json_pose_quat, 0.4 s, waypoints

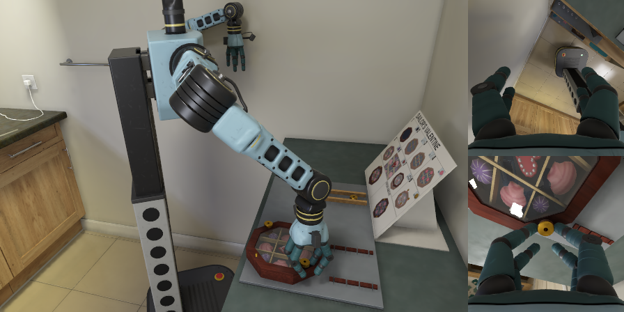R 261 -531 64, -1 -8 -100, 100 -8 0, 22, tips 18 -19 131, 19 19 131, -19 17 131, -19 -18 131. L 322 359 376, 0 0 -100, 0 -100 0, 106, tips 19 61 131, 19 -61 131, -19 -61 131, -19 61 131. Base. Camera -32 -1072 662, 20 87 -44, 97 -24 -4
{"right": {"position": [0.261, -0.531, 0.064], "rotation": [0.026, 0.735, 0.676, -0.031], "gripper": 0.022, "thumb": [0.018, -0.019, 0.131], "index": [0.019, 0.019, 0.131], "middle": [-0.019, 0.017, 0.131], "ring": [-0.019, -0.018, 0.131]}, "left": {"position": [0.322, 0.359, 0.376], "rotation": [0.002, -1.000, -0.002, 0.002], "gripper": 0.106, "thumb": [0.019, 0.061, 0.131], "index": [0.019, -0.061, 0.131], "middle": [-0.019, -0.061, 0.131], "ring": [-0.019, 0.061, 0.131]}, "base": [0.000, 0.000, 0.000]}

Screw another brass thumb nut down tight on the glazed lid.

{"right": {"position": [0.256, -0.530, 0.063], "rotation": [0.021, 0.813, 0.580, -0.035], "gripper": 0.004, "thumb": [0.018, -0.005, 0.126], "index": [0.019, -0.003, 0.122], "middle": [-0.019, -0.003, 0.123], "ring": [-0.019, 0.002, 0.123]}, "left": {"rotation": [0.001, -1.000, -0.002, 0.002]}}
